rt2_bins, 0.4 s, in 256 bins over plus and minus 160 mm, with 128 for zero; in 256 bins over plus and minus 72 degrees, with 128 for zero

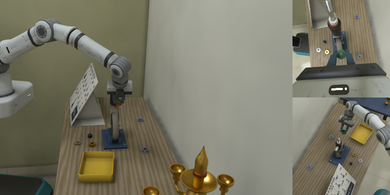R 711 -106 256, -9 49 -87, 98 19 1, 27. Camera 893 -1371 767, -4 93 -36, 100 7 6

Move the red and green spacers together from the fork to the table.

0 140 97 58 129 128 112 255
